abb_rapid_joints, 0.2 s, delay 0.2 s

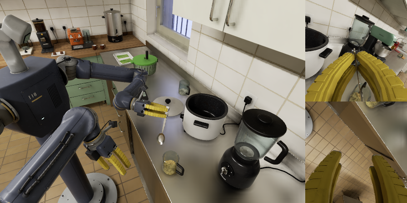R joints 89 43 -74 126 -143 120 139, 538 -179 232, 34 4 -94, 93 -18 33, 63. L joints 70 36 -79 129 23 -107 -37, 664 117 281, 100 -5 -5, -2 -88 48, 1. Camera 759 -474 802, -22 76 -61, 96 28 0
T_ROB_R: MoveAbsJ [88.9,43.0,-74.4,125.6,-142.6,120.1,139.0], vmax, fine, tool0;
T_ROB_R: g_MoveTo 63.3;
T_ROB_L: MoveAbsJ [69.6,35.6,-79.2,128.6,23.2,-106.6,-36.6], vmax, fine, tool0;
T_ROB_L: g_MoveTo 1.0;

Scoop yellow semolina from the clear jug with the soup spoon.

T_ROB_R: MoveAbsJ [89.0,42.8,-74.6,125.4,-142.5,120.3,138.9], vmax, fine, tool0;
T_ROB_R: g_MoveTo 62.4;
T_ROB_L: MoveAbsJ [71.7,30.7,-82.0,127.4,23.1,-112.9,-41.2], vmax, fine, tool0;
T_ROB_L: g_MoveTo 0.4;
